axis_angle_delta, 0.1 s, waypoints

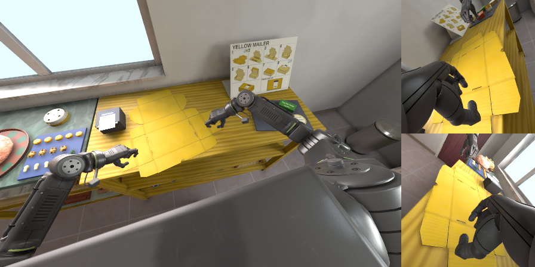R 455 -190 88, -3 17 -98, 22 96 16, 16, tips 14 19 90, 14 59 91, 5 37 62, -9 34 56, -18 33 50. L 399 199 88, 2 -18 -98, -51 84 -16, 16, tips 13 -20 91, 14 -60 92, 5 -37 62, -8 -34 56, -18 -33 50. Base. Head -17 58. Camera 119 -20 631, 50 -15 -85, -29 -96 0

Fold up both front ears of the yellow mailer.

right position: -0.2 0.0 -2.8; thumb: 0.0 0.0 0.0; index: 0.0 -0.1 0.0; middle: 0.0 0.0 0.1; ring: 0.0 0.1 0.0; little: 0.0 0.0 0.0
left position: -0.1 0.0 -2.8; gripper: 1.7; thumb: 0.0 0.0 0.0; index: 0.0 0.0 0.1; middle: 0.0 0.0 0.0; ring: 0.0 0.1 0.0; little: 0.0 0.0 0.0
base: 0.0 -0.1 0.0
head: -0.2 -0.1
